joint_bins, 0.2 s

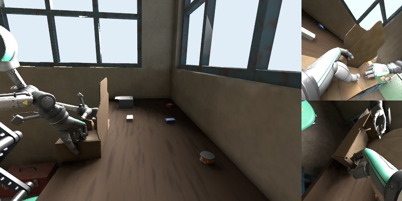R joints 56 43 -73 96 63 -54 -47, 504 -114 38, 36 -25 -90, 3 97 -26, 5, tips 15 39 122, 24 59 124, 6 59 123, -10 43 57, -22 42 51. L joints 5 21 -9 79 126 -47 -26, 489 113 78, 6 -100 -4, -99 -5 -12, 59, tips 19 -11 125, 23 -85 126, 8 -86 126, -10 -40 65, -21 -39 59. Torso joints 307. Base. Camera 726 -611 360, 9 96 -25, 100 -8 2

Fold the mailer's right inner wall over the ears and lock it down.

123 134 134 125 152 141 104 0 127 123 131 128 131 130 128 131 130 128 128 128 128 128 128 128 128 128 128 128 128 128 160 128 128 128 128 128 128 128 128 128 128 128 128 128 128 128 128 128 128 128
